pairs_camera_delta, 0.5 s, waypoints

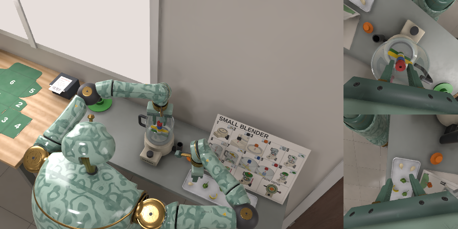R 102 264 1327, -5 62 79, 4 -79 62, 45. L -57 37 1407, -5 62 79, -99 -11 2, 35. Base. Camera 1318, 5 -62 -78

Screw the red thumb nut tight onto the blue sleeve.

R: position x=-1 y=+0 z=-1 | L: position x=+0 y=-1 z=-1 rotation rx=-0.1 ry=-1.1 rz=-1.7 grip=-35 | base forward=+0 left=+0 turn_left=+0.0
